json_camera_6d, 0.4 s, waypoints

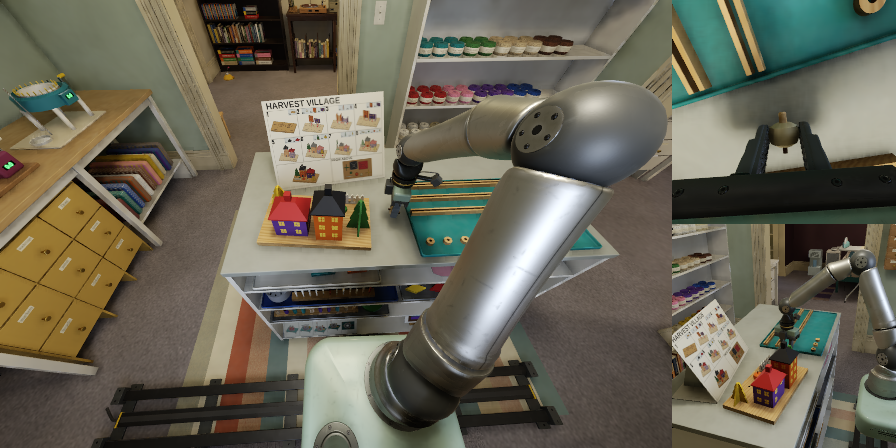R 191 -47 737, -1 62 78, -16 77 -61, 31. Base. Head -2 51. Camera 590, 0 -62 -78
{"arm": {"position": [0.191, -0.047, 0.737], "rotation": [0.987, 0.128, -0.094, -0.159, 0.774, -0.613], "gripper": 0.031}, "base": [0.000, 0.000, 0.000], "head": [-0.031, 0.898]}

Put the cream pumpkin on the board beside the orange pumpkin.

{"arm": {"position": [0.191, -0.041, 0.745], "rotation": [0.915, 0.321, -0.244, -0.403, 0.716, -0.570], "gripper": 0.000}, "base": [0.000, 0.000, 0.000], "head": [-0.032, 0.898]}
